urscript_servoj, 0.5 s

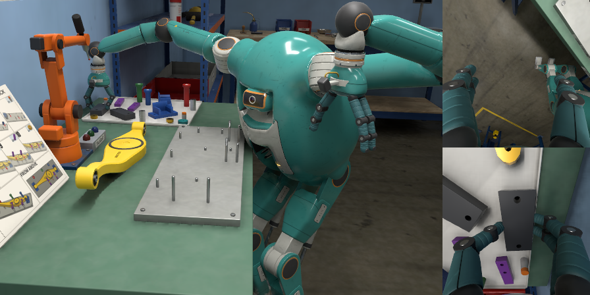R joints 85 104 -95 57 123 -70 5, 384 -724 830, -1 0 -100, 78 -63 0, 44, tips 0 -28 144, 12 34 147, -12 33 147. L joints 129 129 -82 120 -67 107 -68, 300 466 1035, -1 -1 -100, 0 -100 1, 126, tips 0 75 145, 12 -74 147, -12 -74 147. Torso joints 397. Base. Camera 1042 1059 1330, -55 -76 -34, -82 58 3
servoj([1.4871, 1.8096, -1.6502, 0.9869, 2.1410, -1.2232, 0.0937]) # right
rq_move(166) # right
set_thumb([0.000, -0.028, 0.144]) # right
set_index([0.012, 0.034, 0.147]) # right
set_middle([-0.012, 0.033, 0.147]) # right
servoj([2.2479, 2.2568, -1.4300, 2.1024, -1.1749, 1.8647, -1.1936]) # left
rq_move(0) # left
set_thumb([0.000, 0.075, 0.145]) # left
set_index([0.012, -0.074, 0.147]) # left
set_middle([-0.012, -0.074, 0.147]) # left
set_torso([0.397])
set_base([0.000, 0.000, 0.0000])

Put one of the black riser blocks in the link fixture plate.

servoj([1.5857, 1.9143, -1.5482, 1.1040, 2.0112, -1.3768, 0.1546]) # right
rq_move(197) # right
set_thumb([0.000, -0.005, 0.136]) # right
set_index([0.012, 0.009, 0.141]) # right
set_middle([-0.012, 0.008, 0.141]) # right
servoj([2.2476, 2.2574, -1.4308, 2.1021, -1.1754, 1.8641, -1.1947]) # left
set_base([0.000, 0.000, -0.0002])
